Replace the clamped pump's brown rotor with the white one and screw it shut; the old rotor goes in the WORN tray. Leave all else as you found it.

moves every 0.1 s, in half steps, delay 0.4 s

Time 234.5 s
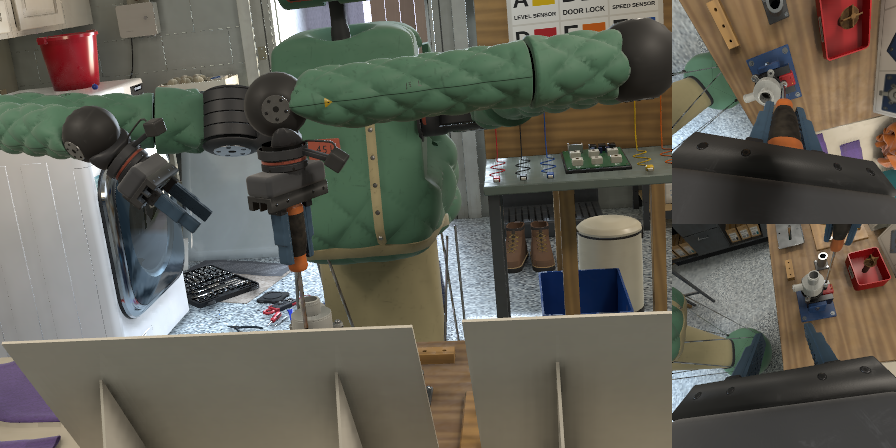C516 R437588591570571490487500401055e307545684 L475595554499600500427500432029e601541571

L502500501501618498500
L502500501498620499500e487518494
L504500501498618499500
L504500501498618499500
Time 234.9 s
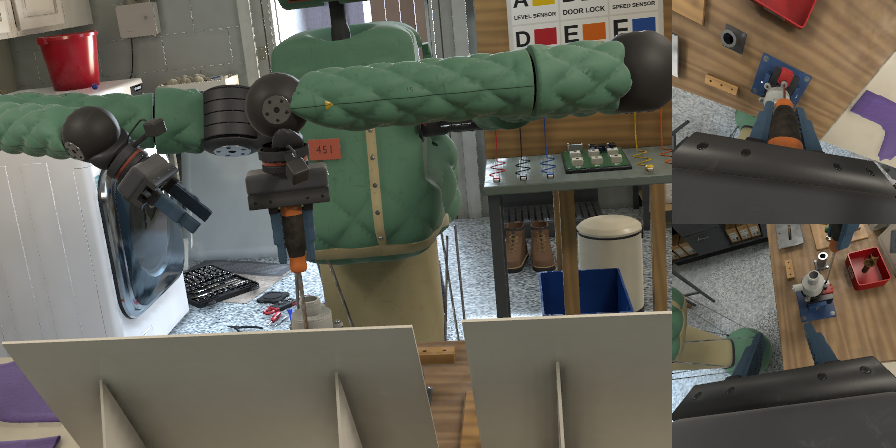C516 R437588591570571490487500401055e307545684 L475596554499600500400499508029e601545570

L504500501498618499500e487520494
L502500501498620499500
L502500501498616499500
L502500501498618499500e489520494
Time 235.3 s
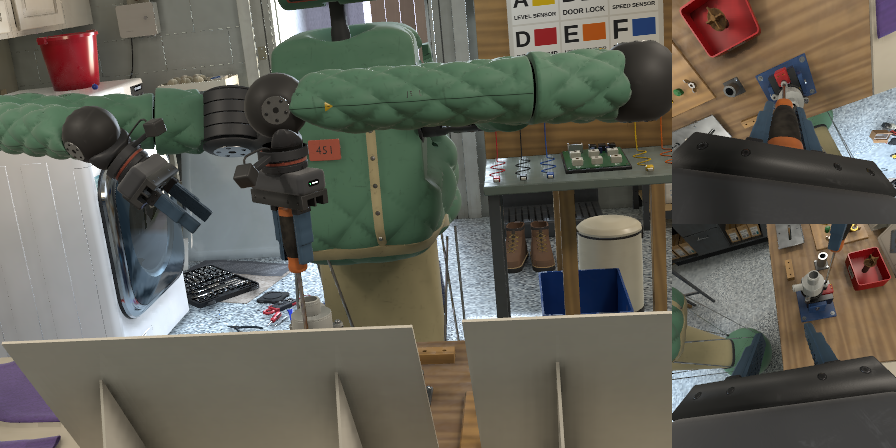C516 R437588591570571490487500401055e307545684 L475596554499600500439500579029e601548570

L502500501498618499500
L502500501498620499500
L502500501498618499500e491518495
L504500501498622499500
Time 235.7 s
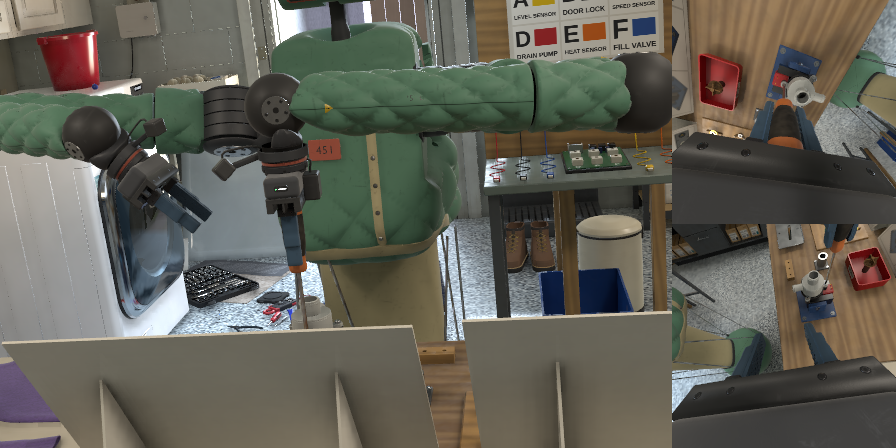C516 R437588591570571490487500401055e307545684 L475596554499600500518500598029e600552569

L504500501498620499500e495516496
L504500501498612499500
L502500501498574499500
L501500503498530499500
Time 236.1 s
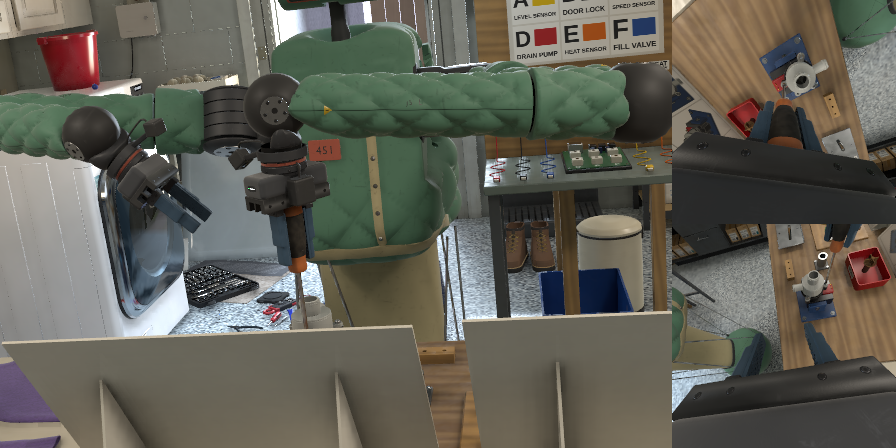C516 R437588591570571490487500401055e307545684 L475596554500600500584500554029e600555568

hold
L502500501498504499500
hold
hold
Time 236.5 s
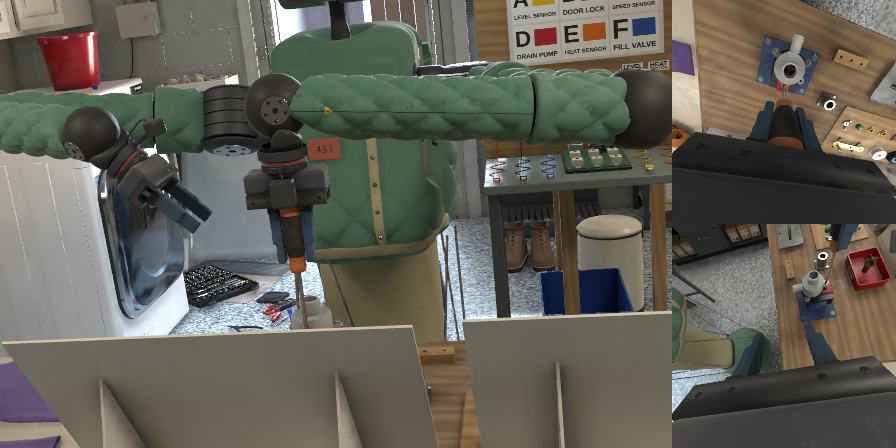C516 R437588591570571490487500401055e307545684 L475596554500600500599501486029e600557568

L503492503498496499500
L503484503498484499500
L499480502498448499500e488482498
L494480500500410500500e484478497
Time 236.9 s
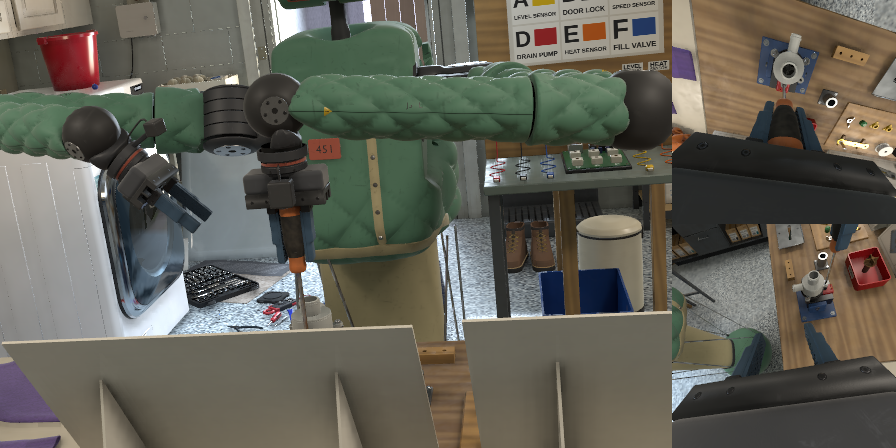C516 R437588591570571490487500401055e307545684 L475596554500600500599500484029e599557568

L489488503500388500500e478482495
L484490505500384500500e475486494
L479494512500386500500e471488493
L478492516499388502500e473490493
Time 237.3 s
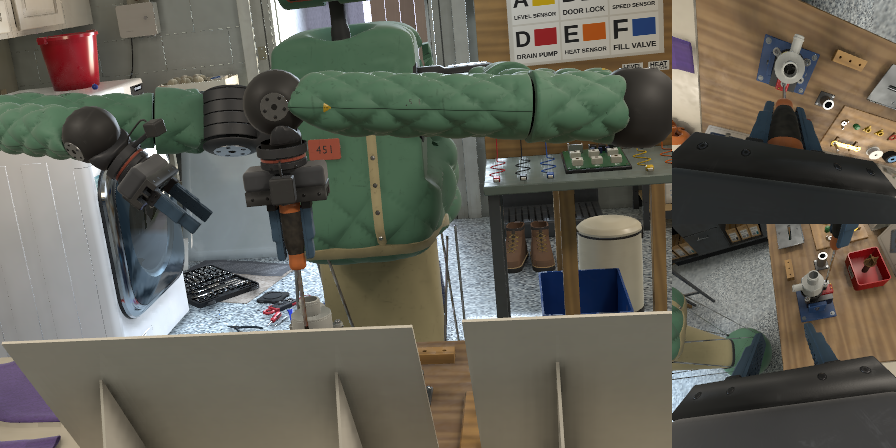C516 R437588591570571490487500401055e307545684 L475594553500600500600500498029e599555568

L478492522499388502500e475486494
L481496527500392500500e477488495
L483494533500388500500e478488495
L491494535500392500500e488486498
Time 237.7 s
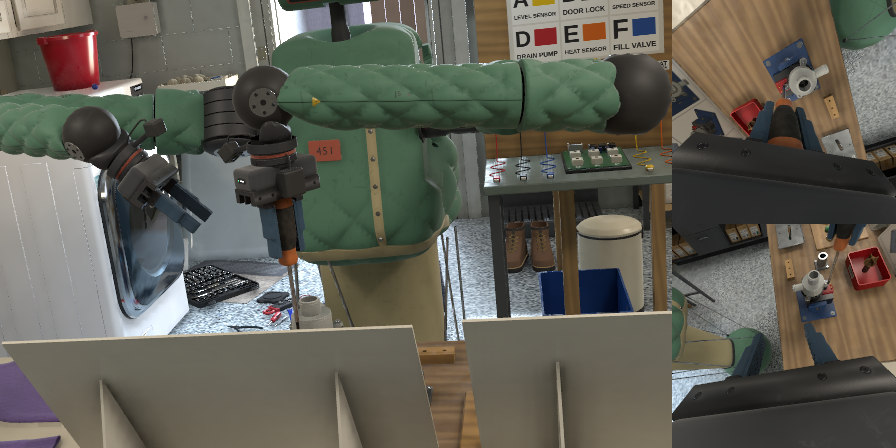C516 R437588591570571490487500401055e307546684 L471593554500600500571500570029e596551568

L499496537501394503500e491482501
L505496537501392503500
L510498535500388500500
L512496529500386500500
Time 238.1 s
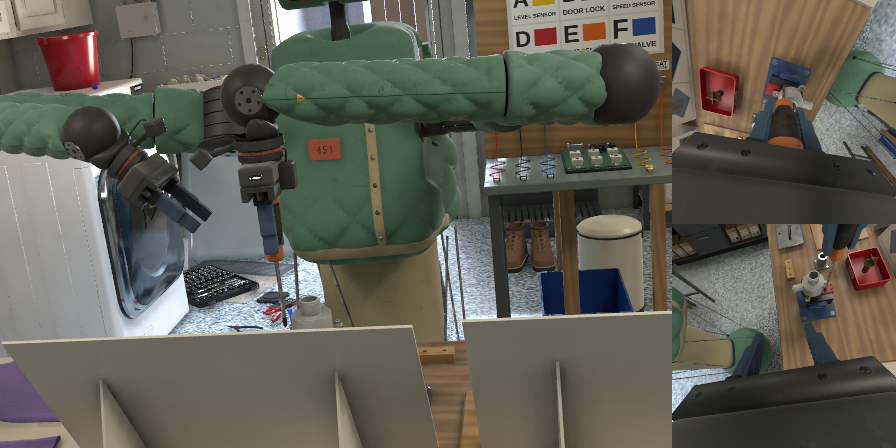C516 R437588591570571490487500401055e307545684 L467592559500600499500501600029e592547567

L514498523500384500500e503480505
L514498517502384501500e506478506
L513498511502388501500e505480506
L508502507499416502500
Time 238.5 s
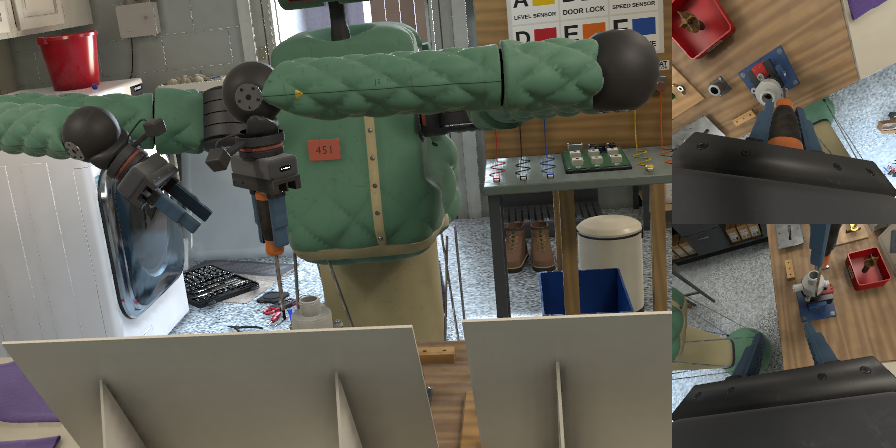C516 R437588591570571490487500401055e307545684 L467592566500600499432500573029e593543568

L505504504499460502500
L503506503500490500500
L502506501
L501508503
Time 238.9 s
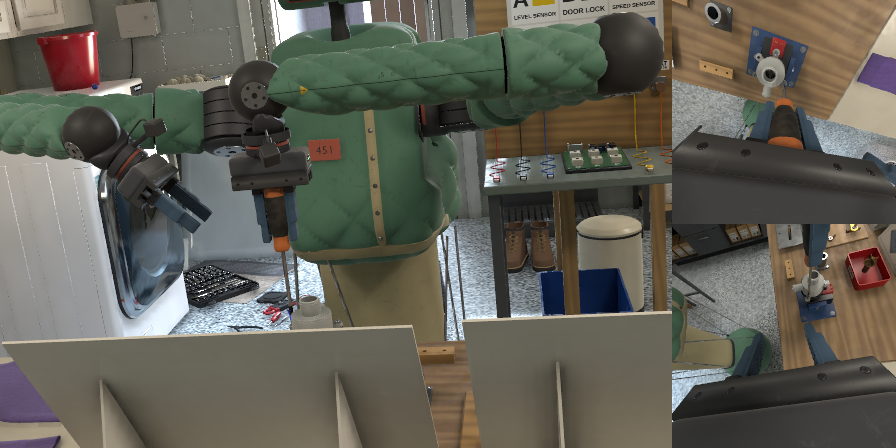C516 R437588591570571490487500401055e307545684 L469592569500600500400500501029e595537570

L501506503
L503504503500532500500
L504502501500576500500
L504502501500606500500e494530492
